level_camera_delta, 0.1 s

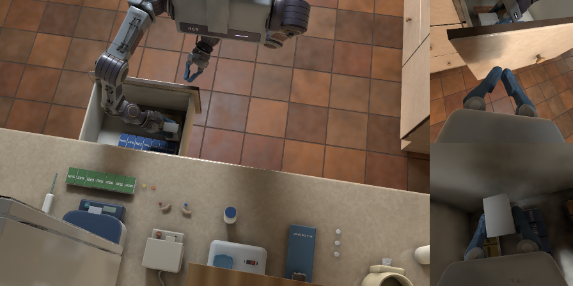R -188 1514 576, 75 64 -13, -17 0 -99, 35. L -118 1447 755, -48 58 -66, -79 4 61, 0. Base. Camera 1602, -1 95 32, 100 1 0

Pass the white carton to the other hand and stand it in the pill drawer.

R500507500500500500465 L500500500500500500501 B500500500
